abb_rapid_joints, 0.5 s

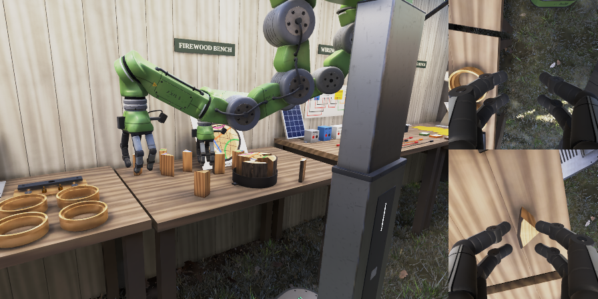R joints -48 28 27 39 140 117 34, 447 205 153, -1 -2 -100, -90 43 0, 33, tips 18 -24 146, 18 25 146, -18 25 146, -18 -25 146. L joints 62 -8 60 66 107 163 43, 279 568 249, 0 0 -100, -100 3 0, 43, tips 18 29 147, 18 -30 147, -18 -29 146, -18 30 146. Torso joints 806. Base. Camera -432 888 484, 72 -65 -25, -66 -75 2
T_ROB_R: MoveAbsJ [-47.8,28.5,26.8,39.1,140.4,117.0,34.0], vmax, fine, tool0;
T_ROB_R: g_MoveTo 33.3;
T_ROB_R: Set_thumb [18.4,-24.5,146.5];
T_ROB_R: Set_index [18.4,24.8,146.2];
T_ROB_R: Set_middle [-18.4,24.8,146.3];
T_ROB_R: Set_ring [-18.4,-24.5,146.4];
T_ROB_L: MoveAbsJ [61.8,-8.3,60.4,65.9,106.5,163.1,42.7], vmax, fine, tool0;
T_ROB_L: g_MoveTo 43.1;
T_ROB_L: Set_thumb [18.4,29.3,146.6];
T_ROB_L: Set_index [18.4,-29.8,146.5];
T_ROB_L: Set_middle [-18.4,-29.4,146.3];
T_ROB_L: Set_ring [-18.4,29.8,146.2];
Set_torso [806.5];
Set_base [0.0,0.0,0.0];

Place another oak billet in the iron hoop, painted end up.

T_ROB_R: MoveAbsJ [-48.2,30.3,24.0,38.5,142.7,113.4,36.8], vmax, fine, tool0;
T_ROB_R: Set_thumb [18.4,-24.0,146.4];
T_ROB_R: Set_index [18.4,25.1,146.2];
T_ROB_R: Set_middle [-18.4,25.2,146.4];
T_ROB_R: Set_ring [-18.4,-24.4,146.3];
T_ROB_L: MoveAbsJ [61.8,-8.2,60.3,65.8,106.6,163.1,42.7], vmax, fine, tool0;
T_ROB_L: g_MoveTo 43.2;
T_ROB_L: Set_thumb [18.4,29.2,146.5];
T_ROB_L: Set_index [18.4,-29.9,146.5];
T_ROB_L: Set_middle [-18.4,-29.2,146.6];
T_ROB_L: Set_ring [-18.4,29.4,146.2];
Set_base [0.2,0.1,0.0];
